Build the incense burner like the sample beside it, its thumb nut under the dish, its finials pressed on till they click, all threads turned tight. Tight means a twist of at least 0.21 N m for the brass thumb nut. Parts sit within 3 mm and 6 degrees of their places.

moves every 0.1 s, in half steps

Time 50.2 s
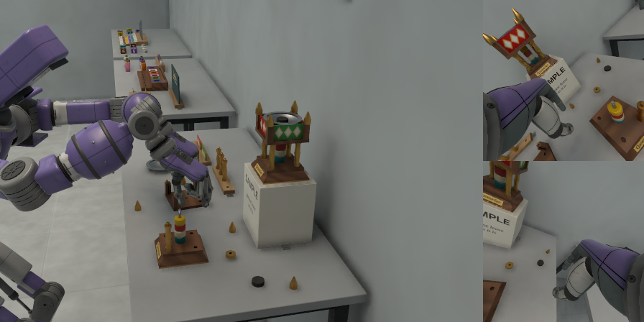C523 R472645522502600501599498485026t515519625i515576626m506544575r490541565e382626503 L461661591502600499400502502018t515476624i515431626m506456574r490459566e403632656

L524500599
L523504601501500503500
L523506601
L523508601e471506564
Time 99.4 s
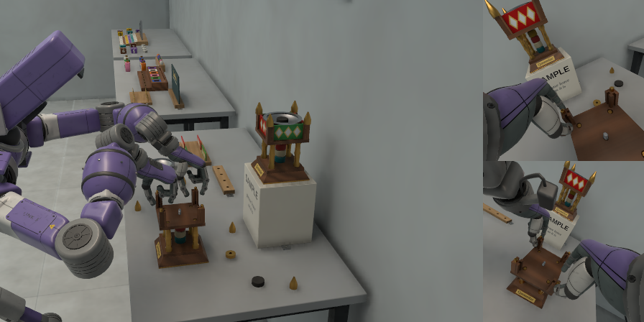C523 R449657547498599514596498527017t515524624i515570626m507543573r490540566e424642464 L467668580507598480404502473017t515475624i515430626m506457574r490459566e395634643

Rt500485502i500517502m499503521
Rt500473501i503527500m498524542
Rt500470498i507527498m500556544
Rt500479497i506519497m501556527
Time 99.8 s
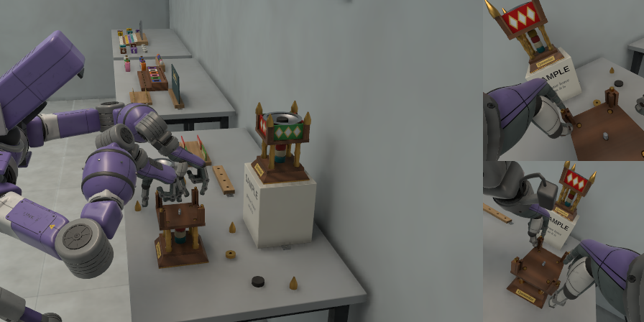C523 R449657547498599514596498527069t515498626i518597626m504568619r490540566e424642464 L467668580508598480404502473017t515475624i515430626m506457574r490459566e395634643

Ri505509498m502537507
Ri503503499m501515499
hold
hold
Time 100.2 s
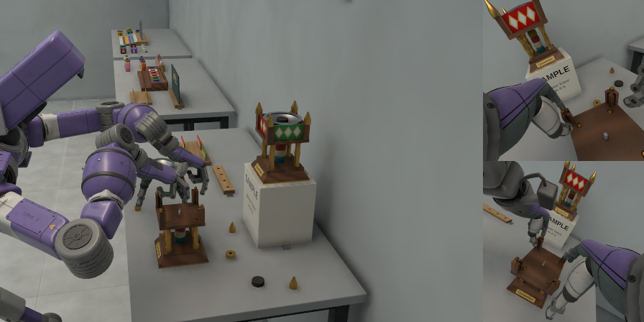C523 R449657547498599514596498527096t515488623i523605625m506605625r490540566e424642464 L467668580507598480404502473017t515475624i515430626m506457574r490459566e395634643

hold
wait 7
R507496488500498500500t500508501i500497500m500496500e492492484 L500484500t500497500i500504500e503486499
R518494473500494500500t500513501i500491500m500490500 L499470502498500499500t500496500i500506500e499480502
R542504463502486501500t500515501i500490500m500487500 L493460512491500496500t500496500i500506500e486488518
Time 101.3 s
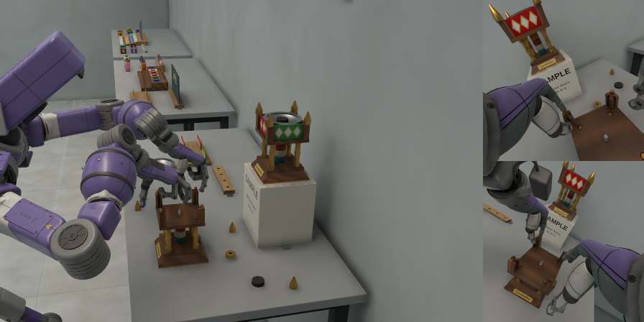C523 R451657544498599514596498529089t515496624i523599626m506602625r490540566e422641461 L467664580508598480404502473013t515473624i515434626m506457574r490459566e395632643

R563520464502476501500t500513500i500492499m500487500 L487462525481500494500t500496500i500506500e470500535
R577534476502468501500t500513500i500491499m500488500 L483480534472502495500t500496500i501506500e452516553
R582546491504464502500t500514500i500489500m500488500 L479502539468504493500i501506500
R581554504503464503500t500507500i500488500m500488500 L476520537466504492500t500497500i501505500
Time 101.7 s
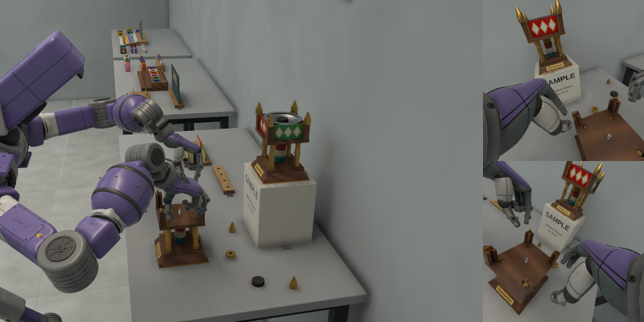C523 R467663539493599515587499549057t515513624i523585625m506585625r490540566e418645457 L464660586512592462404502474005t515469624i516441626m506456574r490459566e386635654

R580556512504464502500t500504500i500488500m500489500 L473532532466502492500t500496500i500503500
R576560521502464501500t500502500i500495500m500495500 L473552523466502492500t500496500
R573562528502466501500t500502500i500496500m500497500 L472570514468502493500t500496500
R569566538501466503500t500503500 L474584500474502495500i500504499
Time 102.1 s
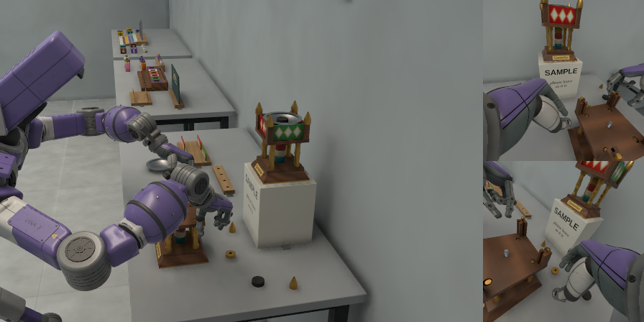C523 R484676543487598514571499571043t515517624i523575625m506575625r490540566e424650467 L458670590516579440403501475000t515464624i516444626m506456574r490459566e371646663

R563568546501466503500t500504500i500497500m500497500 L477592488480502496500t500493498i501509497m500500498r500500498
R550564556502472501500t500501500i500499500m500499500 L483588480486500496500t500499500i500499500m499500500r500501500e475546498
R534554558500478500500t500501500 L487574475492500499500m500500501r500500501e490538492
R517536548i500501500 L490556478m500500501r500500501e498530490
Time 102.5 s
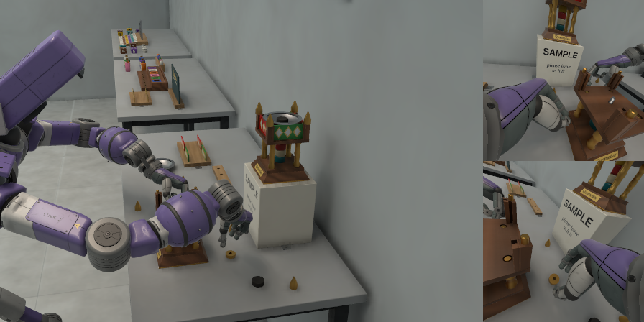C523 R495690553482598511554500584038t515520624i523573625m506573625r490540566e430653488 L454688586517571432403500476000t515462624i516445625m506457574r490460566e365657663

R503522538499494497500 L494540484
R499508519 L499516493
L499506497500500500500
R500500500500500500500
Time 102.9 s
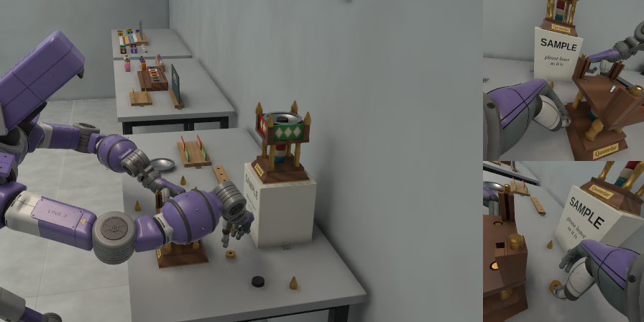C523 R495693558482598511551500586039t515520624i523574625m506574625r490540566e431653493 L453693584517571431403500476000t515462624i516444626m506456574r490460566e365660662

hold
hold
R498512499
R498526499
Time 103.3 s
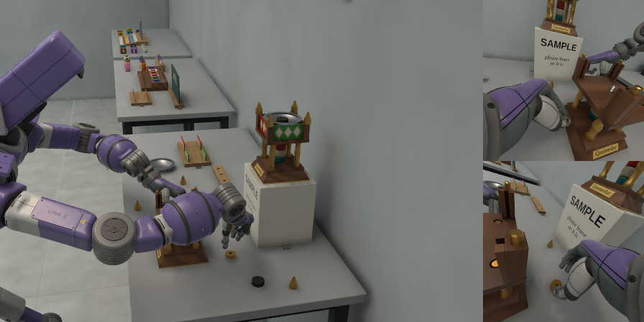C523 R495695558482598510551500586039t515520624i523574625m506574625r490540566e431654493 L453693584517571431403500476000t515462624i516444626m506456574r490460566e365660662

R499538497
R500542500
R498540499
R500528500
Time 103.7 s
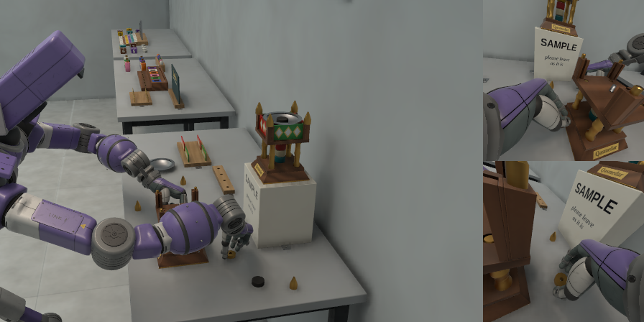C523 R495703558482598511551500586039t515520624i523574625m506574625r490540566e430658493 L453693584517571431403500476000t515462624i516444626m506456574r490460566e365660662

R501514498
R500504500
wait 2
Rt500505500i500495500m500496500
R500500500500502500500
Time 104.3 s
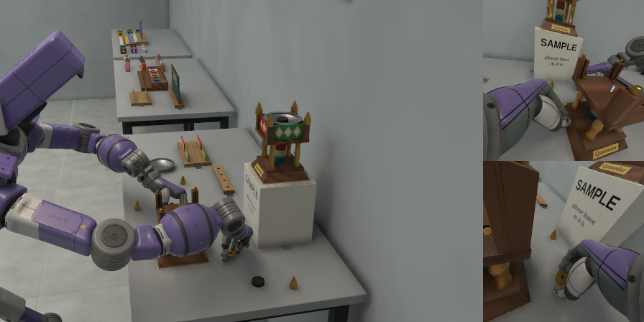C523 R495704558482598511551500586036t515521624i523573625m506573625r490540566e430658494 L453693584517571431403500476000t515462624i516444626m506456574r490460566e365660662

Rt500505500i500495500m500496500
R501500498500500500500t500504500i500495500m500496500
Rt500504500i500495500m500496500
Rt500504500i500495500m500496500
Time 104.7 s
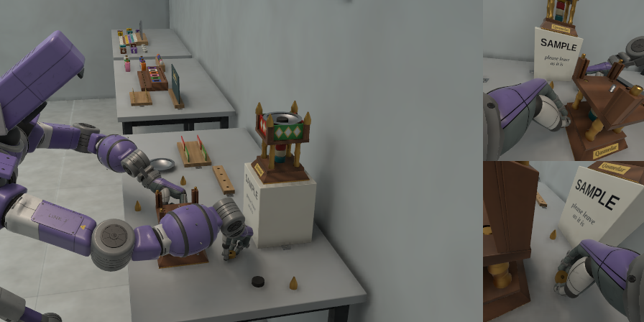C523 R495704557482598511552500585025t515526625i524566626m506567625r490540566e429658494 L453693584517571431403500476000t515462624i516444626m506456574r490460566e365660662

Rt500501500i500499500m501500500
Rt500508498i500497499m500497499r500500499
Rt501516496i499493498m500494498r500500497
R499498502t502521494i499490497m499491497
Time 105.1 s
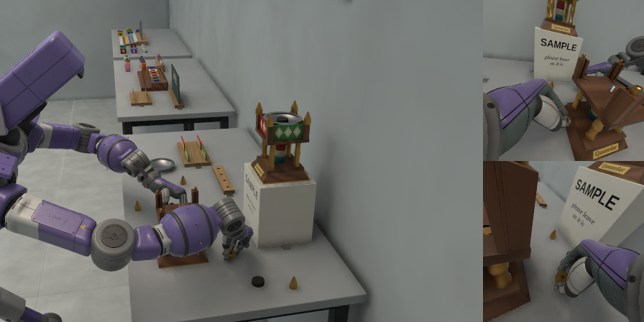C523 R495704557482598511552500586023t515528624i524565626m506567625r490540565e429658494 L453693584517571431403500476000t515462624i516444626m506456574r490460566e365660662

R500482504t502519494m499491496r500500497
R501462509t502520494i498489497m499489496r500500497
R501446513t502519494m500489496
R500434515r500500497e512464503
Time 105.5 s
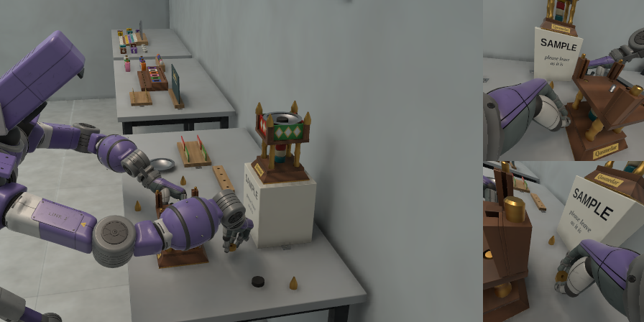C523 R495697559482598511552500585021t515529624i524564626m506566625r490541561e430656494 L453693584517571431403500476000t515462624i516444626m506456574r490460566e365660662

R497418518500498500500
R492410518r500501497
R487406521
R483406519500498500500
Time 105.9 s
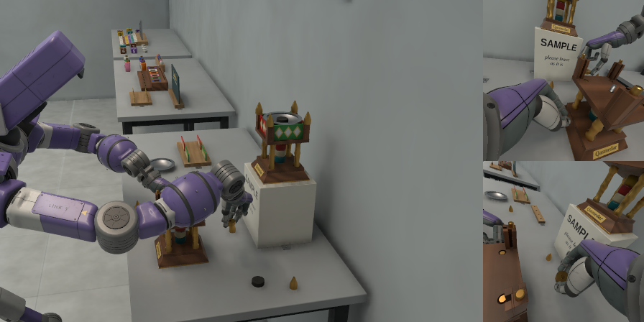C523 R494678563482598511551500586021t515529624i523564626m506566625r490541558e433647495 L453693584517571431403500476000t515462624i516444626m506456574r490460566e365660662

R473408519500496500500r500501498
R461416516501496503500
R442430510502494501500e502476475
R425450503500492500500
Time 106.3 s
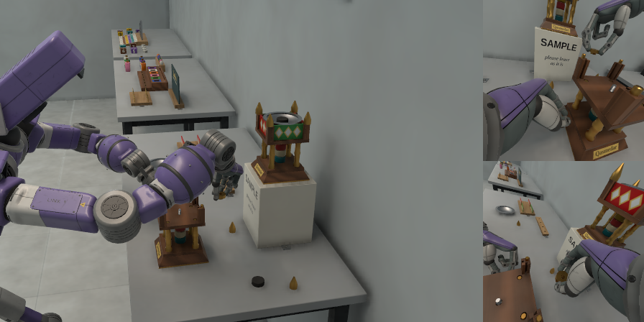C523 R485660567482598510548500588021t515529624i523564626m506566625r490542556e433640493 L453693584517571431403500476000t515462624i516444626m506456574r490460566e365660662

R414480494500490500500
R411508491499490502500
R417528487499492502500
R430538486501492503500
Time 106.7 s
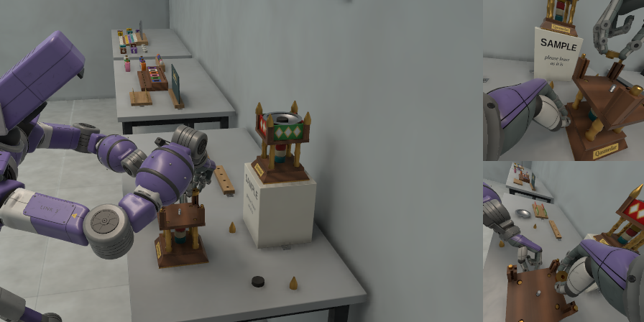C523 R466660565482598509543500590021t515529624i523564626m506566625r490542556e431644482 L453693584517571431403500476000t515462624i516444626m506456574r490460566e365660662

R451534488501494503500
R471524492
R486512496
hold
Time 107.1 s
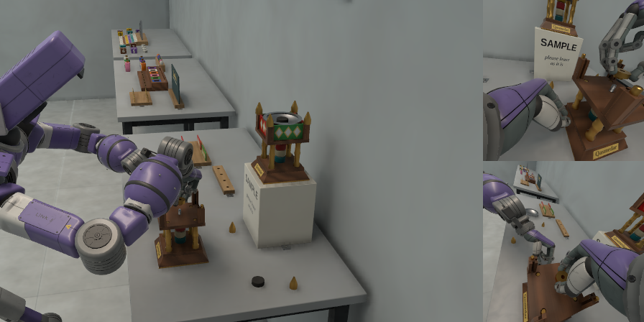C523 R459665563481598509540500591021t515529624i523564626m506566625r490542556e428648476 L453693584517571431403500476000t515462624i516444626m506456574r490460566e365660662

hold
hold
L506504476
L510510454
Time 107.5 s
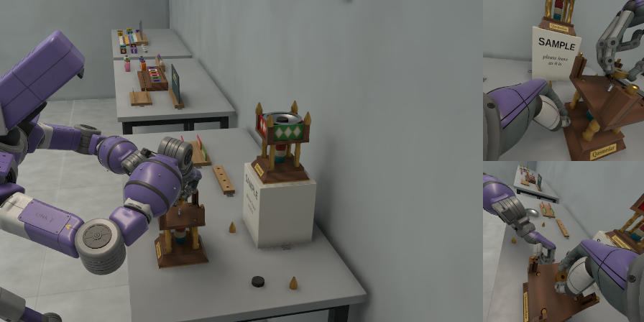C523 R459665563481598509540500592021t515529624i523564626m506566625r490542556e428648476 L454694581517571431403500476000t515462624i516444626m506456574r490460566e366661661

L512512457
L507512473
L503508488
hold
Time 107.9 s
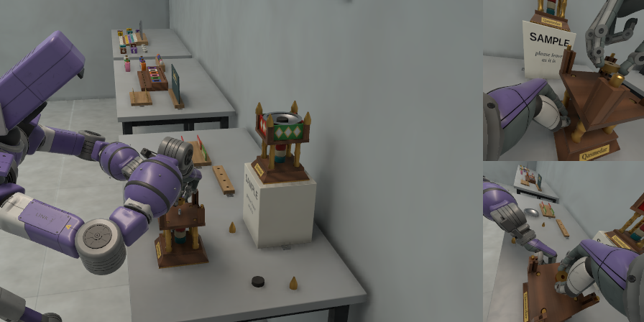C523 R459665563481598509540500592021t515529624i523564626m506566625r490542556e428648477 L455696576517571431403500476000t515462624i516444626m506456574r490460566e370665657

hold
L500500500
L499504502
L498508504
L498512504t499500500
L499512502
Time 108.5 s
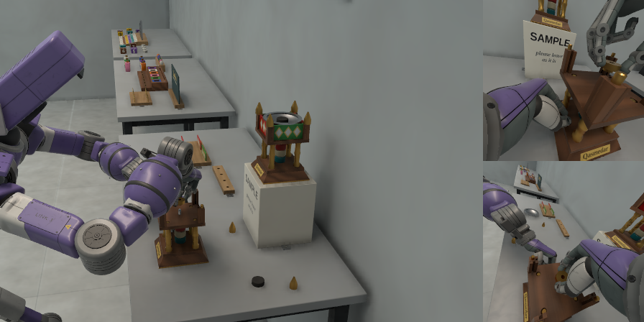C523 R459665563481598509540500592021t515529624i523564626m506566625r490542556e428648476 L455696576517570431403501476000t517462624i516444626m506456574r490460566e370665657

L499512502t497500500
hold
L499514502t496500500
Li499500500
Lt495500500
hold
Lt494500500i499499500
R500504500
R501510498 L499514502
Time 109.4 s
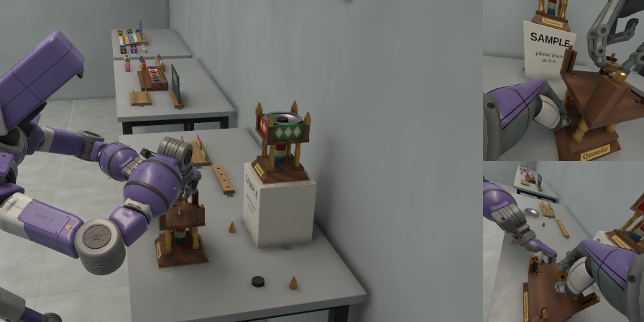C523 R458665563481598509540500592021t515529624i523564626m506566625r490542556e428649476 L455696576518570431403501476000t517462625i516444625m506456574r490460566e370665657

R501512498e497500492 Lt493500500
R500512500
R500510500502500501500 Lt492500499
R502508501 Lt492501499
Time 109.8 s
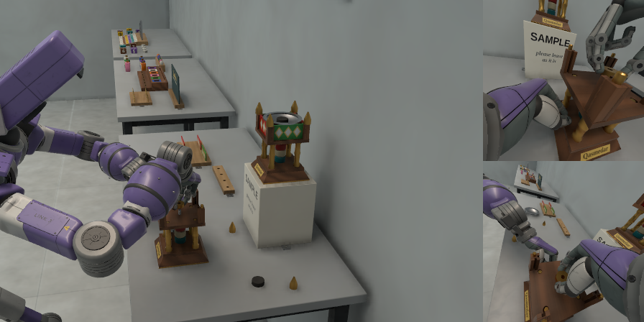C523 R458668563481598509540500592021t515529624i523564626m506566625r490542556e428649475 L455696576517570431403501476000t517462625i516444625m506456574r490460566e370665657

R502508501 Lt491501499
R502510501
R502512501
R502512501 Lt490500499
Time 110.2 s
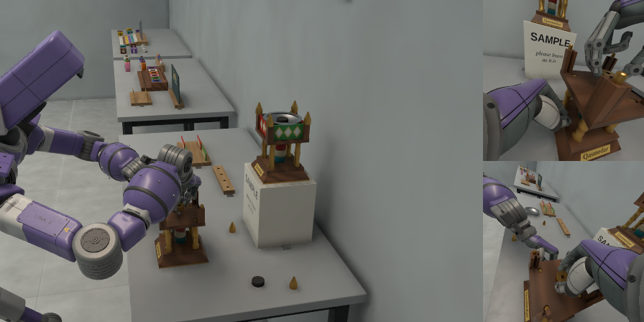C523 R458670563481598509540499592021t515529624i523564626m506566625r490542556e427650475 L455696576518570431403501476000t517462624i516445625m506456574r490460566e370665657

R500512500
hold
Lt489500499
R502500501
Li499498501
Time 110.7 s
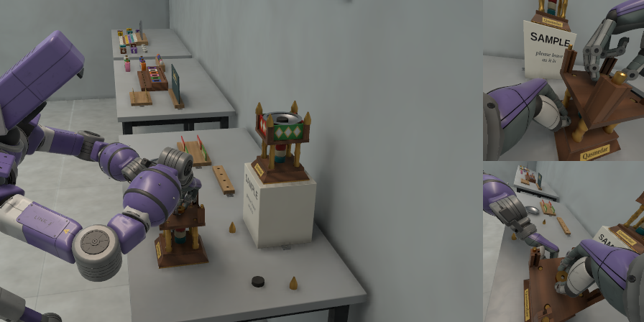C523 R458672563481598509540499592021t515529624i523564626m506566625r490542556e427651475 L455696576517570431403500476000t516462624i516444626m506456574r490460566e370665657

Lt488500499
hold
Lt488501499
hold
Rt502514496i499492498m500493498r500501500
Rt501504499i500498499m500498499r500501500 Lt488501499
Rt500499500i500501500m500501500r500499500 L501512503
Rt500499500i500501500m500501500r500499500 Li499498500
R500500500499500497500t500499500i500502500m500502500 Lt487501499
R499500502494500489500t500498500i500502500m500502500 Li500501499
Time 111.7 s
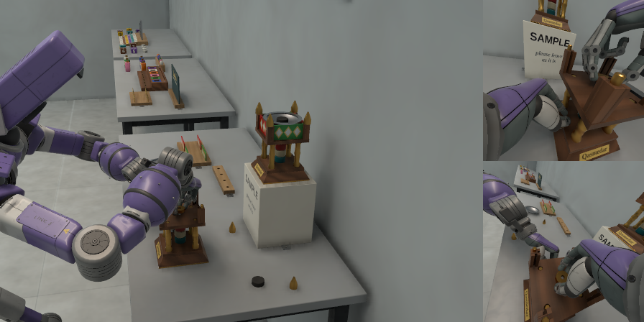C523 R458671563481598509540499592026t515527625i524567626m506568625r490542556e427651475 L455696576517570431403500476000t515462624i516443626m506456574r490460566e370665657

R497500503490500478500t500495500i500506500m500505500r500500502
R497502503487500475500i500505500r500499505 Li500501500
R497502501490500478500m500501500r500499506 Lt488502499
R499500502495500487500r500499506
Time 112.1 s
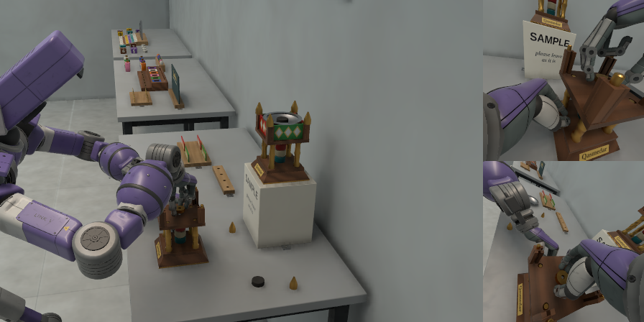C523 R458672563498600501540500592035t515522625i524572626m506573625r490541560e427649474 L455696576517570431403500476000t515462624i516444626m506456574r490460566e370665657

Rm500499500r500499505
hold
Rr500500502
L498512504
hold
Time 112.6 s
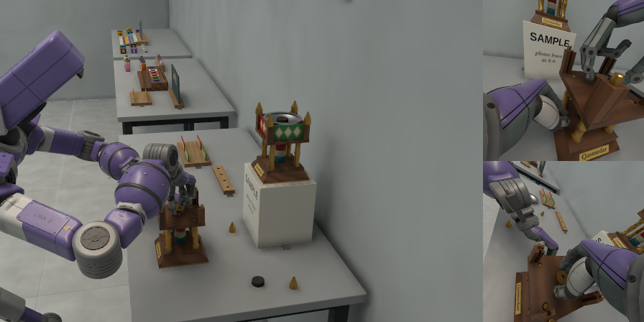C523 R458671563500600500540500591035t515522625i524572626m506572625r490540566e427649474 L455696576517570431403500476000t515462624i516444626m506456574r490460566e370665657

R502502501
hold
R501502503
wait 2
Rt500501500i500499500
Rm500499500 Lt488503500
hold
Ri500499500
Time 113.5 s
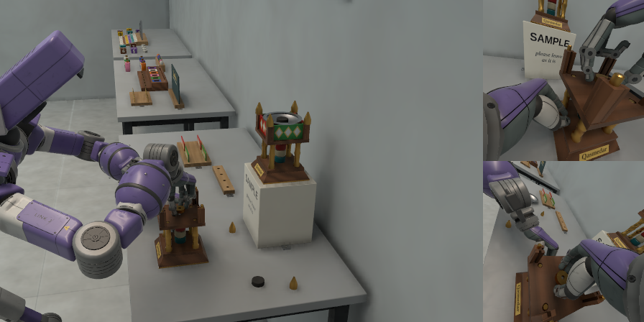C523 R458672563500600500540500591033t515523625i524571626m506571625r490540566e427649475 L455696576517570431403500476000t515462625i516444626m506456574r490460566e370665657

R503500499500494500500
R503500499500470500500 Lt489503499
R502502501500444500500 Lt489504499
R501502503500434500500
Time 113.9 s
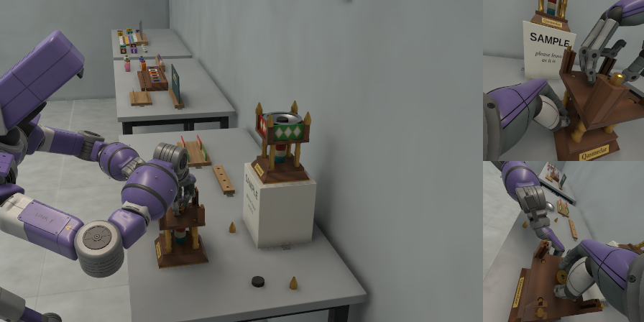C523 R459672563500600500513500599033t515523625i524571626m506571625r490540566e428649476 L455696576517570431403500476000t515462624i516444626m506456574r490460566e370665657

R501500503500436500500 Lt490504500
R500500500501460498500
hold
hold
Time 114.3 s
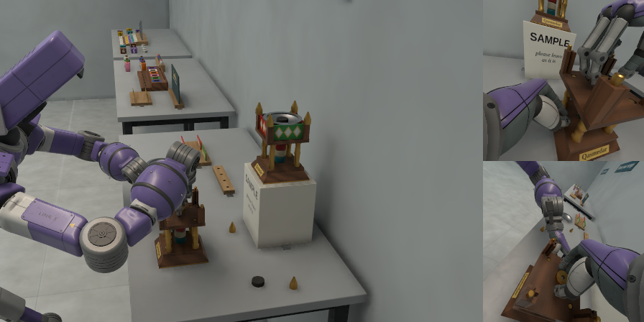C523 R458672563500600501489499599033t515523625i524571626m506571625r490540566e429650480 L455696576517570431403500476000t515462624i516444626m506456574r490460566e370665657

R502500501 Lt491504500
Rt500503500i500496500m500497500
Rt500505500i500494500m500495500
Rt500505500i500494500m500495500
R503502499t500505500i500494500m500495500
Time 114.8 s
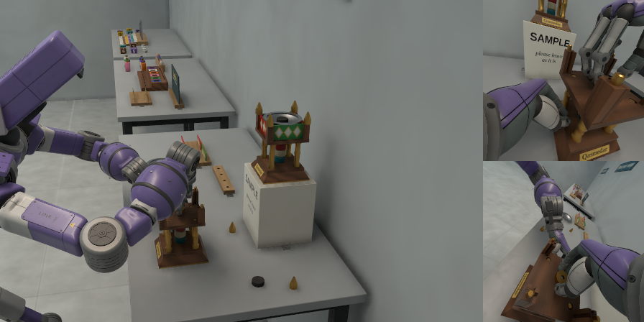C523 R459672563500600500489500599025t515526625i524566626m506567625r490540566e429650480 L455696576517570431403500476000t515462624i516444626m506456574r490460566e370665657

R503502499499506502500t500502500i500498500m500499500 Lt491504500
R503502499497544501500t500508498i499496498m500497498r500500499
R501502498498584499500t501514496i499493497m500493497r500500497 Lt491504500
R500502500500600500500t502517495i498491497m500492497
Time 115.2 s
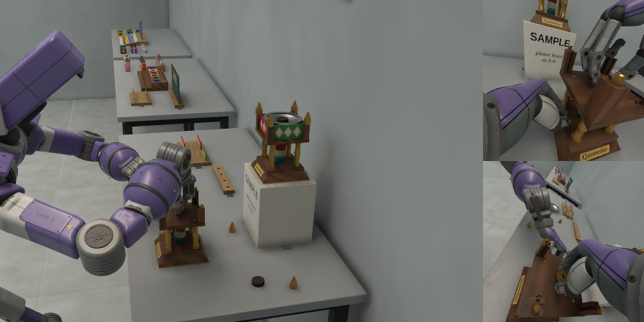C523 R459672563500600499521501598022t515528624i524565625m506566625r490540565e428649476 L455696576517570431403500476000t516462624i516444626m506456574r490460566e370665657

R502500501502604501500i498490497r500500497 L498512504
R502500501500606500500m499491497r500500497 Lt492504500
R502500501500606500500e515488537
R502500501500606500500r500500497
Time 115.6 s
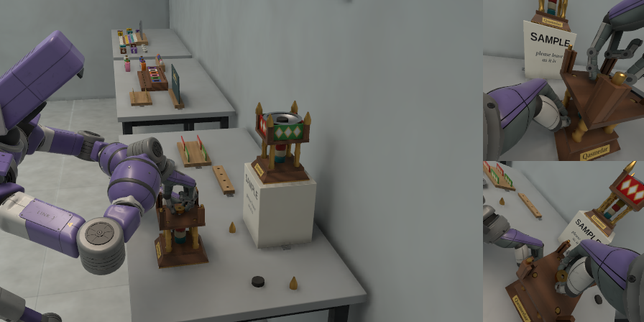C523 R458672563499600500584501554021t515529624i524565625m506566625r490541561e429648479 L455696576517570431403500476000t516462624i516444626m506456574r490460566e370665657

R502500501500604500500e521488574 L499512502
R502500501500608500500m500493497r500501497e523460579
R502500501498606499500e521428574 L499514502t491503501
R500500500498606499500e514400575
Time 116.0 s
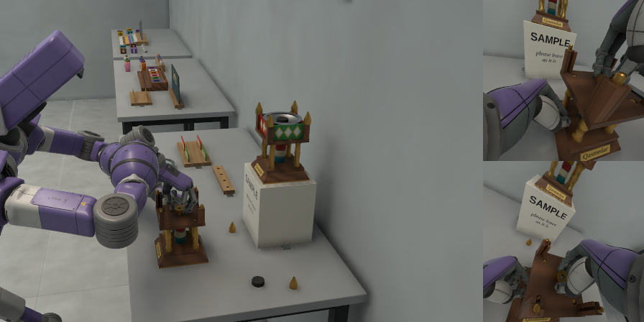C523 R459672563499600500599501488021t515529624i524565625m506565625r490541558e434640494 L455696576517570431403500476000t516463624i516444626m506456574r490460566e370665657

R500500500500606500500r500501499e503388575 L499512502
R503500499500604500500e493396579
R501500498500602500500e484420580 Le499504497
R501500498500606500500e480442578 L500514500t491503499
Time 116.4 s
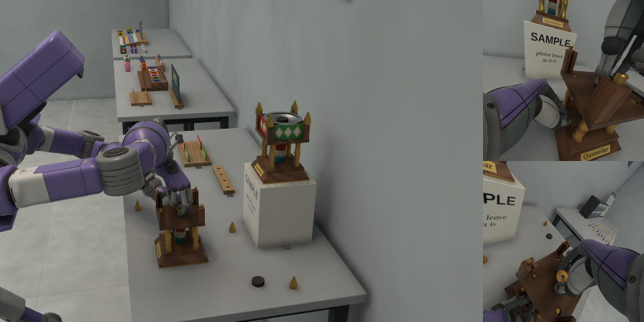C523 R459672563500600500553500415021t515528624i524564625m506565625r490542556e433618511 L455696576517570431403500476000t516462625i516444626m506456574r490460566e370665657

R501500498500606500500e479462571
R501500498499606502500e479478565
R501500498499594502500e481486555
R500500500500558500500
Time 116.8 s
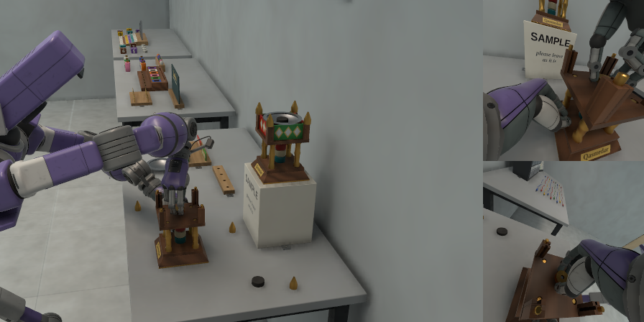C523 R459672563500600500478500402021t515528624i524564625m506565625r490542556e428612526 L455696576517570431403500476000t516463624i516444626m506456574r490460566e370665657

Lt492501500
hold
R500500500500500500500
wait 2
Rt502513496i499494498m500496498r500501499 Lt492501500
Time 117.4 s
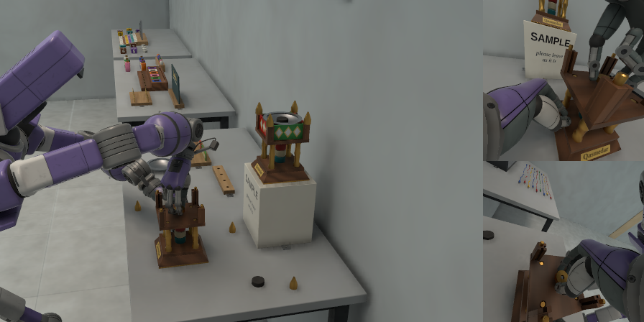C523 R459672563501600500469500405021t514528624i524564625m506565625r490542556e428612527 L455696576517570431403500476000t516463624i516444626m506456574r490460566e370665657

Rt501504499i500498499m500498499r500501500e497492503
Rt500499500i500501500m500501500r500499500
R499500502499492502500t500499500i500501500m500501500r500499501e493486506
R501500503499456502500t500499500i500502500m500502500e490468494
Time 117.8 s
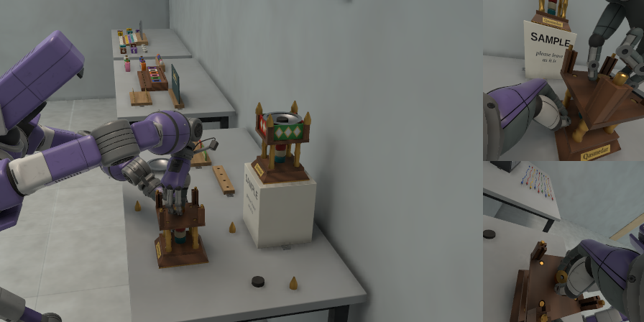C523 R459672563500600500476500403025t515526624i524566625m506566625r490542557e427610527 L455696576517570431403500476000t516462625i516444626m506456574r490460566e370665657

R502500501500418500500t500498500i500502500m500503500
R501502498500398500500t500497500i499503500m500504500
R500502500502398501500t500497500m500502500
R502500501502396501500i500503500r500499503 Lt492501499
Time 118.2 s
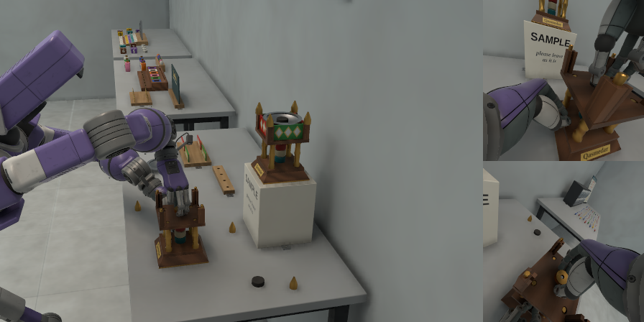C523 R459672563500600500549500413031t514523624i524569625m506570625r490542557e427602519 L455696576517570431403500476000t516462625i516444626m506456574r490460566e370665657

R502500501500396500500t500499500r500499505
R500500500500396500500i500501500m501501500r500498506
R500500500500398500500r500499505
R502500501500396500500r500500504
